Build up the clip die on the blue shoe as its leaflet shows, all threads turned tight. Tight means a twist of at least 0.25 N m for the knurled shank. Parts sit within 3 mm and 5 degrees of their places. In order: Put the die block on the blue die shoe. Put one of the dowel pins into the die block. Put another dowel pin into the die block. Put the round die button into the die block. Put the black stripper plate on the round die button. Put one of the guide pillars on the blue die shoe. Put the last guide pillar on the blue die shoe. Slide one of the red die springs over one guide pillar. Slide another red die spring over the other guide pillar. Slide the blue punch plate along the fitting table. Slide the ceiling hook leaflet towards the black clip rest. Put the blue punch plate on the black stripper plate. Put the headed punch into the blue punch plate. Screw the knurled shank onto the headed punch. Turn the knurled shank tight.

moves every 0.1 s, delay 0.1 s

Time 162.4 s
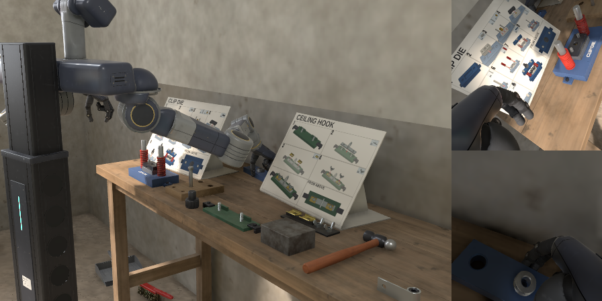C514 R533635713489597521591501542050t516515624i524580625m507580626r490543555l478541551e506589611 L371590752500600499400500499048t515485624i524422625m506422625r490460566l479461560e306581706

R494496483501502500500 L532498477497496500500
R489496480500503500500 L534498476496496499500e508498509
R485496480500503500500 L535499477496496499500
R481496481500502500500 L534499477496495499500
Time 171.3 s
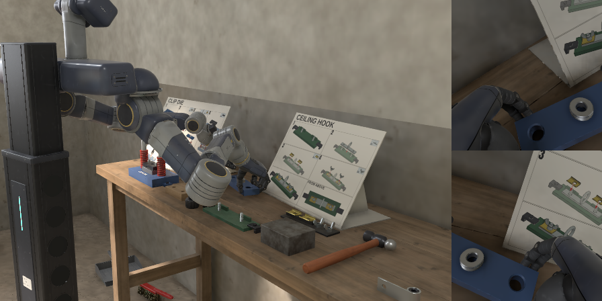C514 R520631649488595529593501536050t515514624i524579625m507579625r490542557l478541551e489596547 L506631686511595471407500464050t515486624i524421626m506421625r490459557l478459552e399584716

R497469501500498500500t503532492r500501499 L495469501500499499500r500499499l500499499
R494465502500498500500e514482503 L491466501500498500500e499484508
R491463503500498500500e516480505 L488462503500498500500e497482509
R487463505500498500500e516481508 L484462505500498500500r499499499e493484511
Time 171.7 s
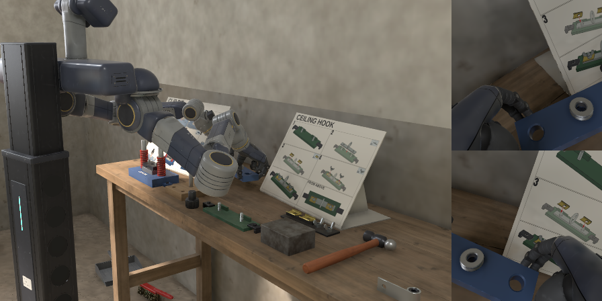C514 R519618649488595528593501538050t515514624i524579625m507579625r490543556l478541551e493590548 L504618687512595472407500462050t515486624i524421626m506421626r490458556l478458551e399579718

R482465508500498500500e517482511 L479465507500498500500e489485512
R477470511500497500500e517483515 L474470510500498500500e484488513
R473475513500497500500e517485519 L469475512500497500500e479492514
R470482515500497500500e517488522 L465482514500497500500e474496514
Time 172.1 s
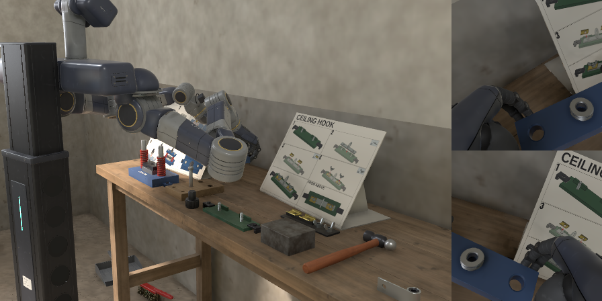C514 R511605654486595528591501541050t515514624i524579625m506579625r490543556l478541551e500583553 L494605690513595472409500459050t515486624i524421626m506421626r489457556l478458551e393573723

R467487516500497500500e517490525 L463487515499498500500e470499513
R466490516500497500500e516491529 L463490515499498500500e468501511
R467491516500497500500e515491532 L463491515500497500500e467501509
R467491516500497500500e514491536 L462492515500497501500e466502507
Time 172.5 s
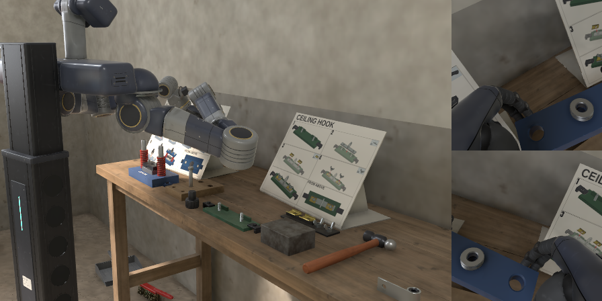C514 R497600661485595527589501545050t515514624i524579625m506579625r490543556l478541551e508578564 L479600697514595472411500455050t515486624i524421626m506421626r489457556l478458551e379572729

R466491516500497500500e513490539 L462492515500498501500e465502505
R466491517500497500500e511489541 L462491515500498500500e464502504
R466491517500497500500e508489543 L462491515500497500500e463503503
R466491516500497500500e505489545 L463492515500497500500e464502500
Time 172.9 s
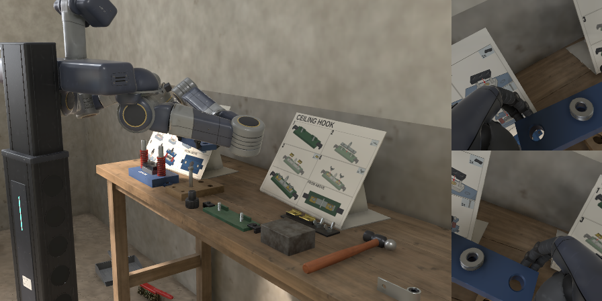C514 R482598669484595526587501549050t515514624i524579625m507579625r490543556l478541551e513574581 L463598704515595473413500451050t515486624i524421626m506421626r489457556l478458551e363573731

R467491516500497500500e501489545 L463492515500498500500e464502498
R467491516500497500500e499483544 L463491515500498501500e464502496
R467491516500497500500e497473541 L463491514500497501500e464502494
R467491515e494470539 L463491514e466504491
